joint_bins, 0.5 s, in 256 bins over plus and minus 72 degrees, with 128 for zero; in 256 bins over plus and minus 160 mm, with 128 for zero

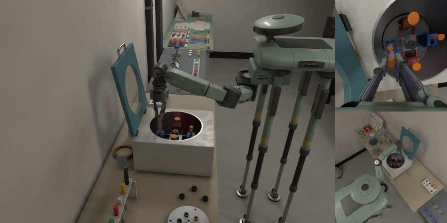R joints -73 108 76 75 76 106 96, 708 309 266, 2 0 -100, -98 22 -2, 18. Torso joints 597. Base. Camera 501 1542 1036, 11 -85 -52, -99 -13 0

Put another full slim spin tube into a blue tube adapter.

124 119 133 138 133 119 124 18 128 128 128 128
